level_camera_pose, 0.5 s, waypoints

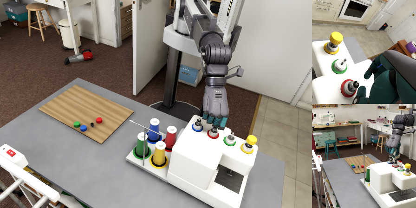R 233 524 520, 1 100 6, 3 6 -100, 2, tips 18 31 104, 18 63 105, 7 33 73, -8 29 66, -17 31 58. Base. Camera 798, 4 65 76, 100 -6 0
R558631380501600506503506400002t500500500i500500500m500500500r500500500l500500500 B500500500

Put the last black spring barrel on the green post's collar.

R535627387500600508505508400016t499492500i498509500m500503509r499502510l500501511
